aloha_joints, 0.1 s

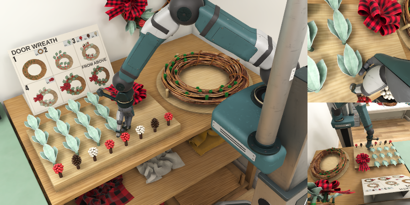R joints -44 51 98 31 103, 419 386 24, -30 52 -80, 41 -68 -60, 8, tips 15 32 124, 18 67 108, 6 43 74. Torso joints 717. Base. Camera -434 761 940, 65 -41 -64, -55 -83 -3
[-0.766, 0.898, 1.705, 0.533, 1.801, 0.09, 0.015, 0.032, 0.124, 0.018, 0.067, 0.108, 0.006, 0.043, 0.074, 0.717, 0.000, 0.000, 0.000]

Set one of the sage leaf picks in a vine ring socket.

[-0.767, 0.920, 1.672, 0.542, 1.804, 0.09, 0.015, 0.031, 0.125, 0.017, 0.068, 0.107, 0.006, 0.044, 0.075, 0.717, 0.000, 0.000, 0.001]
